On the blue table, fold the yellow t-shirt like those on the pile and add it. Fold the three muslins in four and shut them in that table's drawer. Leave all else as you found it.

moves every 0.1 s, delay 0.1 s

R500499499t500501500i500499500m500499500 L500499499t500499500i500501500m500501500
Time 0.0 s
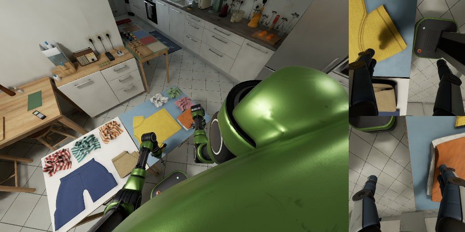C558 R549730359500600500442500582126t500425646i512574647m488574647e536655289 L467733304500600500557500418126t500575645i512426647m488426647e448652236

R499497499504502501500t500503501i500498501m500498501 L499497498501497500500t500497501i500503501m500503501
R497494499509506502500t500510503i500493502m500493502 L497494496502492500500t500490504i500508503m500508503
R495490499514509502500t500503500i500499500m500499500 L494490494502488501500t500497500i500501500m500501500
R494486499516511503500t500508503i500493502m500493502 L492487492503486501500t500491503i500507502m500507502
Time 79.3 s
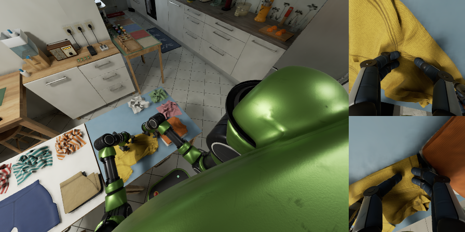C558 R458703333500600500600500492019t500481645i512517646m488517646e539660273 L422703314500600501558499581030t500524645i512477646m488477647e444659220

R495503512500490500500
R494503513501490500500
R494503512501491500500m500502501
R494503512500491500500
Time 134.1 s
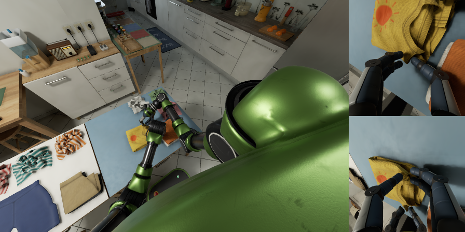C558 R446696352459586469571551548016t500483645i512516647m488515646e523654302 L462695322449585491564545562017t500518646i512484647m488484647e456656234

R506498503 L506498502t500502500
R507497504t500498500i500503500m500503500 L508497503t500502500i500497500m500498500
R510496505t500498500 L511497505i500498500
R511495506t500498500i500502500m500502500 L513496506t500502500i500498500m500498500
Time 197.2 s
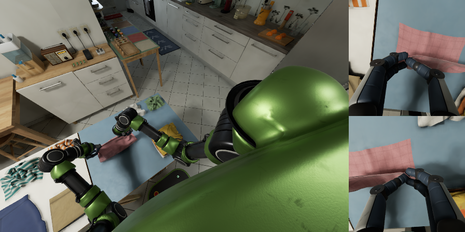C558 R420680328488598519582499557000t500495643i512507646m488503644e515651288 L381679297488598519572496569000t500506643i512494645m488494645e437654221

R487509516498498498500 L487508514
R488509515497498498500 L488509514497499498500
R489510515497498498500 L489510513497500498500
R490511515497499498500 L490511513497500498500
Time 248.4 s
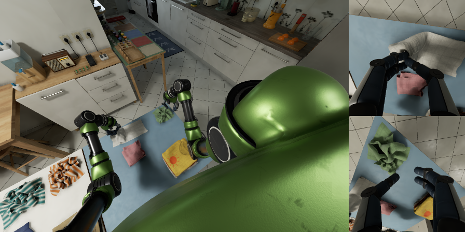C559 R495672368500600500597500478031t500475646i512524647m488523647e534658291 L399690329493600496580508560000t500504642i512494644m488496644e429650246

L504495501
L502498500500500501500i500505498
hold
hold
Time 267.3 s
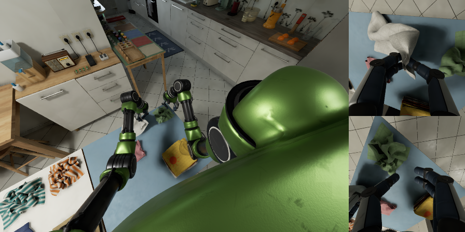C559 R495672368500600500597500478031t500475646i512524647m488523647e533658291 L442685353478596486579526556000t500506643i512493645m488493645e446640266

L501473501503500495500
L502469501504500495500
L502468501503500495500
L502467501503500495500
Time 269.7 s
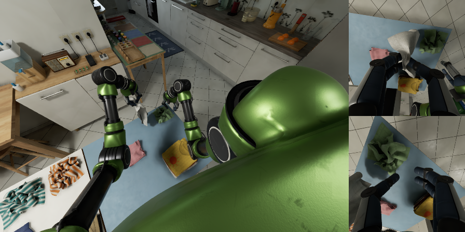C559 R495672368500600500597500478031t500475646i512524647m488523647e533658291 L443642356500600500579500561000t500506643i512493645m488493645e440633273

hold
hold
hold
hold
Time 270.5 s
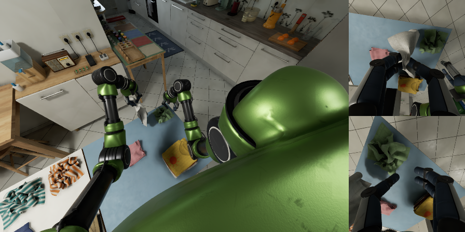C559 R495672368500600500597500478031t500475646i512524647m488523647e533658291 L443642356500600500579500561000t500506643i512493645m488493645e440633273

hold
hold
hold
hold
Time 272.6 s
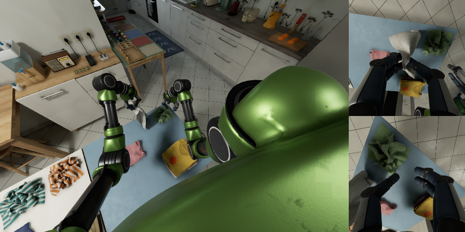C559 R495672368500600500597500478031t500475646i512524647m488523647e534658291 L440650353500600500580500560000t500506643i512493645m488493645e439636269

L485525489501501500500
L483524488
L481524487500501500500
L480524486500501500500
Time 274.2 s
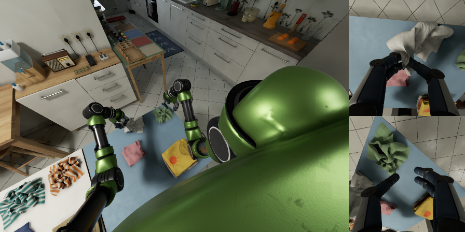C559 R495672368500600500597500478031t500475646i512524647m488523647e534658291 L414682338500600500583500556000t500506643i512493645m488493645e432648251

L480519486500501500500
L480519487
L481519487500501500500
L481518487
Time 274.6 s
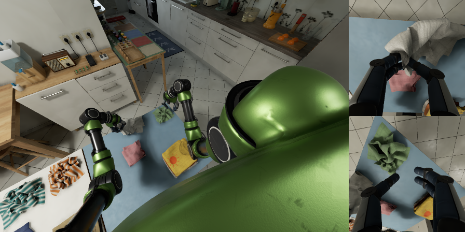C559 R495672368500600500597500478031t500475646i512524647m488523647e534658291 L407689334500600500584500555000t500506643i512493645m488493645e430649248

L481517487
L481516487501501501500
L481515487
L481514487
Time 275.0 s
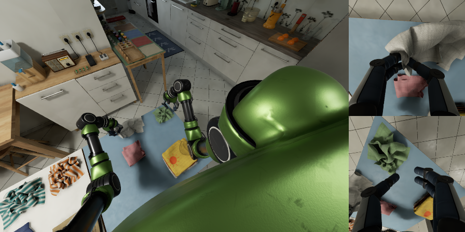C559 R495672368500600500597500478031t500475646i512524647m488523647e534658291 L401695330500600500584500554000t500506643i512493645m488493645e428650245

L481512487
L481511487
L481511486
L483509488
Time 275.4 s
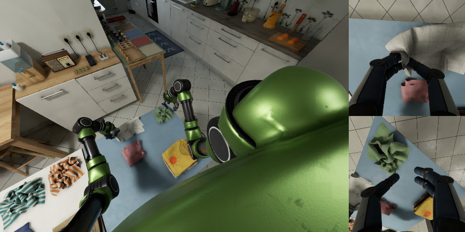C559 R495672368500600500597500478031t500475646i512524647m488523647e534658291 L395699326500600501584500554000t500506643i512493645m488493645e426650243

L486507490
L492504494
L496502496
hold
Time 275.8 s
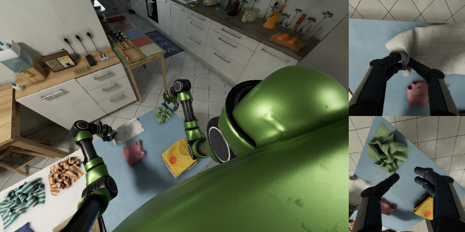C559 R495672368500600500597500478031t500475646i512524647m488523647e534658291 L391702323500600500584500554000t500506643i512493645m488493645e425651242

hold
hold
L499502499
L498506498
L497508497
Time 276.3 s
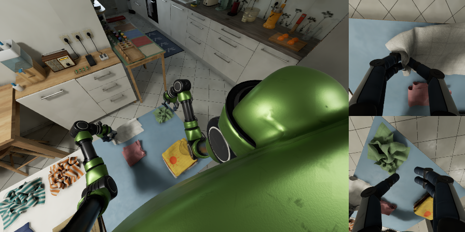C559 R495672368500600500597500478031t500475646i512524647m488523647e534658291 L390702323500600500584500554000t500506643i512493645m488493645e425651242

L496508496
L495506495t500498499i500503499m500502499
L494504495t500504502i500497501m500497501
L494502494t500508503i500494502m500494502
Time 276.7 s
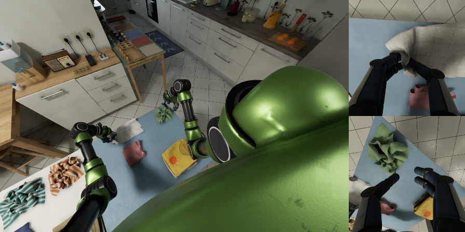C559 R495672368500600500597500478031t500475646i512524647m488523647e534658291 L389705322500600500584500554000t500506643i512493645m488493645e424651242

L493501494t500510503i500491502m500492502
L493501493t500508501m500493501
L492500492
R498500498 L490500491500499500500t500503500i500497500m500496500
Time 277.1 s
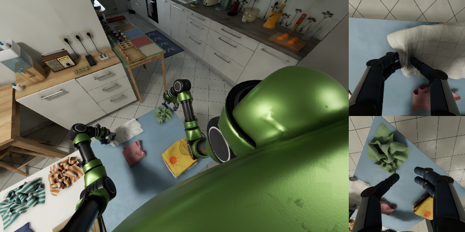C559 R495672368500600500597500478031t500475646i512524647m488523647e534658291 L386706320500600501584500554014t500516645i512485647m488486646e424651241

R495501496 L489499489500498500500t500503500i500497499m500496500
R489504493 L487499488
R484506490 L485499487500497500500t500503500i500497500m500497500
R477509487 L485499487500497500500
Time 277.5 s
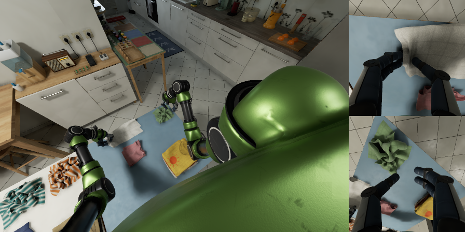C559 R493673367500600500597500478031t500475646i512524647m488523647e533659290 L382706317500600500583500555020t500519645i512482646m488482646e423651240

R473510484 L486498486500497500500t500502500i500497500m500498500
R468512482 L488498487500497500500
R464513481 L491497489500496500500t500502500i500497500m500498500
R462515479 L495494490500494500500
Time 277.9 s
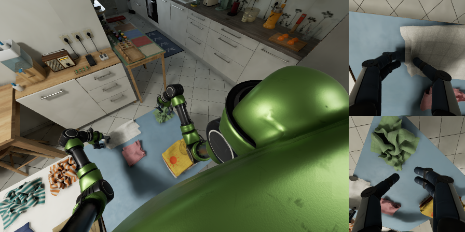C559 R484677362501600500597499478031t500475646i512524647m488523647e533659287 L378705313500600501581500558025t500522646i512480646m488480646e422651238

R460516478 L499489491500492500500t500502500i500498500m500498500
R458516477 L501482491500490500500m500498500
R457516477 L502477491500489500500t500502500i500498500m500498500
R458516477 L503476491500489500500m500498500
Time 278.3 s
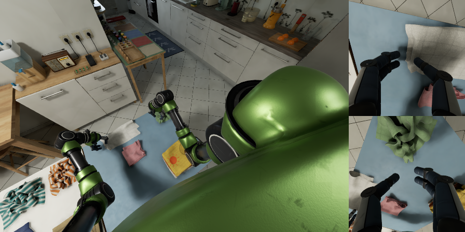C559 R470682355501600500597499478031t500475646i512524647m488523647e531660284 L377702310500600501576500565029t500524646i512478646m488478647e423652236

R459516477 L505478491500489500500
R461515479 L509484492499488500500
R463514480 L512489494500486500500
R467513482 L518493496500485500500
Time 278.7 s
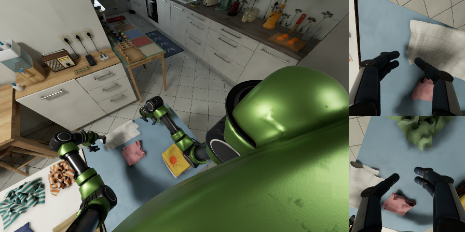C559 R456688348501600500597499478031t500475646i512524647m488523647e529659283 L379695308500600500566500575032t500525646i512476647m488476647e425654233

R470511483 L521495498500485500500
R476510486 L522496499500485500500
R481507489 L519497499500486500500
R488504493 L513498499500490500500
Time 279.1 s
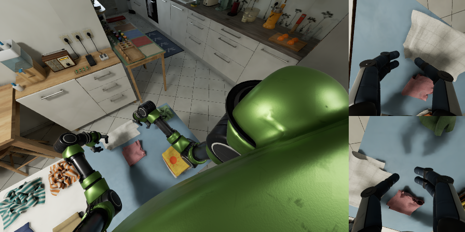C559 R447692343501600500597499478031t500475646i512524647m488523647e526659283 L385694307500600500552500585032t500525646i512476647m488476647e431656229

hold
hold
hold
hold
R498503498500495500500i500501500m500501500 L501502499500494500500
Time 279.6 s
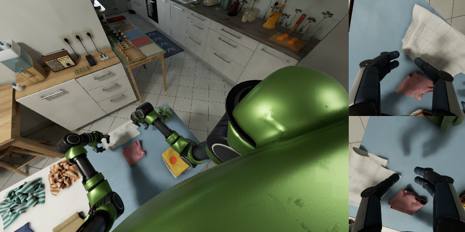C559 R444692342500600500597500478031t500475646i512524647m488523647e525659283 L387693307500600500547500589032t500525646i512476647m488476647e433657227

R494506497500491500500t500499500 L502505499500487500500
R488510495500488500500 L503508498500483500500
R485512494500487500500 L503510497500481500500
R482514493500486500500 L503512497500481500500
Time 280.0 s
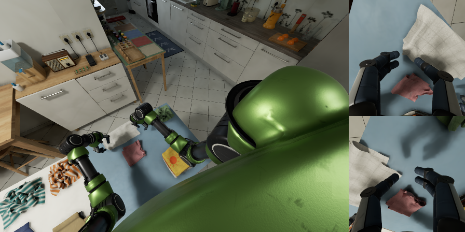C559 R442695341501600500599499487033t500474646i512524647m488524647e524659284 L388695307500600500534500594032t500525646i512476647m488476647e435658225

R481516493500486500500i500501500m500501500 L503513497500480500500
R481516492500486501500 L504515497500480500500
R483517492500486501500 L504515498501481500500
R486515494500486501500 L503514498501481500500
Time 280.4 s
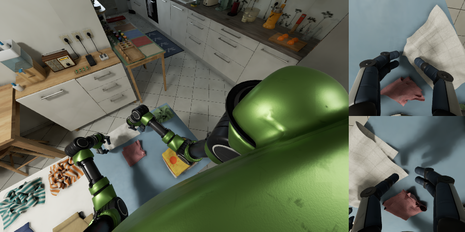C559 R435700339501600500600499503034t500474646i512525647m488525647e520658286 L388700306500600500512500599032t500525646i512476647m488476647e438659222

R489514495500487500500 L503513498501482500500
R493513496500490500500 L502512500500487500500
R496513497 L501512501
R497511498 L500511501500497501500
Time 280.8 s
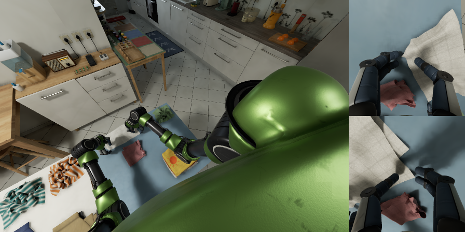C559 R432705337501600500599499517034t500474646i512525647m488525647e518657288 L389704306501600500494500600032t500525646i512476647m488476647e441660219

R498509498t500502499i500498499m500498499 L500509501t500499500
R498505498t500501500m500498500 L500506502t500496499i500503499m500503499
R497503498t500503500i500496500m500496500 L500502502500500500500t500497500i500503500m500503500
Rt500503499i500497499m500497499 L500500502t500498500i500502500m500502500
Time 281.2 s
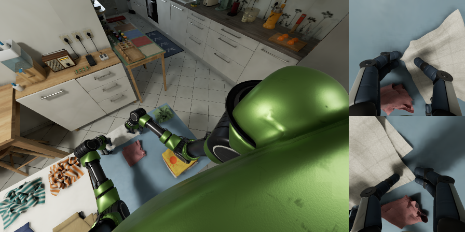C559 R431708337500600500598500518031t500476645i512524646m488524647e517657288 L389707306500600500492500600030t500524645i512477646m488476646e441660219

R498502499t500507498i500494499m500494498 Lt500495498i500504499m500504499
R498502499t500510497i500492498m500491498 L501500501t500499500i500500501m500500501
R498501499 Lt500497500i500502500m500502500
R499501498t500506499i500494499m500494499 L501499501t500499501
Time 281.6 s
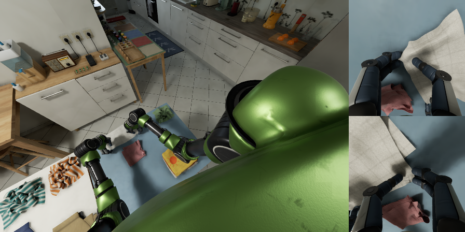C559 R429708337500600500598500518015t500485643i512517645m488517645e516656288 L389708307500600500492500600023t500520645i512480646m488479646e441660220

R499500498t500504499i500495499m500495499 Lt500499500
R498500499t500504499 Lt500496499i500505499m500505499
R498500499i500497500m500496500 L501499501t500492497i500508498m500508498
R498499499t500503500i500497500m500497500 Lt500491497i500508498m500508498
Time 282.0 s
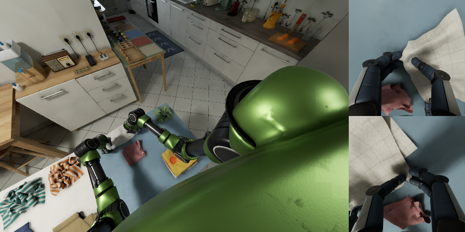C559 R428708337500600500598500518004t500490642i512512644m488512644e516656288 L389707307500600500492500600018t500517645i512483646m488482646e440660220

R499499499i500497500m500497500 Lt500493497i500506498m500506498
R499499499t500502500 L500499501t500495499i500505499m500505499
R499499499t500503500i500497500m500497500
R498499499m500497499 L500499501t500497500i500503500m500503500
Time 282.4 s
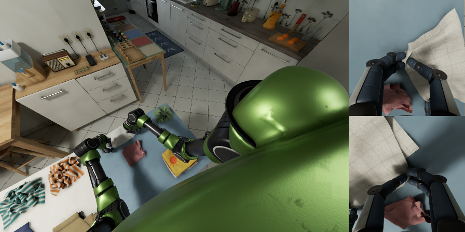C559 R428708336500600500598500518000t500492642i512509644m488510644e515656288 L389707308500600500492500600003t500509642i512489644m488489644e440660220

Rt500503499i500497499m500496499 Lt500497500i500503500m500503500
Rt500503499i500496499m500496499
L501499500t500497499i500503499m500503499
Lt500497499i500504499m500503499
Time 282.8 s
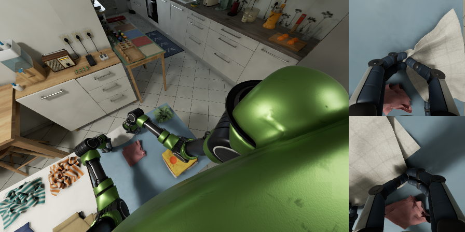C559 R427708336500600500598499518000t500494642i512508644m488508645e515656289 L389707308500600500492500600000t500506642i512492644m488493644e440660220

Rt500503499m500496499 Lt500497499
Lm500502500
Ri500497499 Lt500497499
Rt500504499 Li500504499
Lt500496499m500502500
hold
Ri500496499 Li500505498
Lt500495498m500503499
Rm500495498
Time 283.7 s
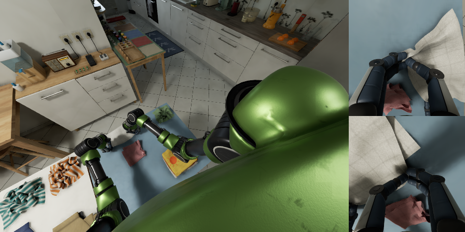C559 R427708336500600500598500518000t500494642i512508645m488508645e515656289 L389707308500600500492500600000t500505643i512492645m488495644e440660220

R500498499500501500500 L500498500500501500500
R500495500500502500500 L500494500500502500500i500506498
R500490500500503500500 L499490501500503500500
R500485500500503500500t500505498i500496498 L499485501500504500500
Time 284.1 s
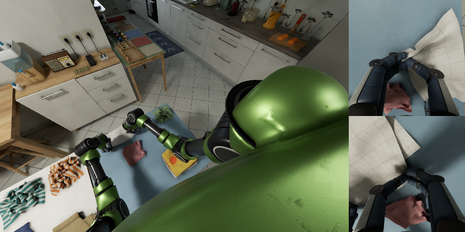C559 R427708336500600500599499517000t500494642i512507645m488508645e515656289 L389707308500600500493500600000t500505643i512492645m488496644e440660221

R500482500500503500500 L498482501500504500500
R500479501500503500500 L498480501500505500500
R500478501500504500500 L498479502500505500500
R500476501500504500500 L498478502500505500500
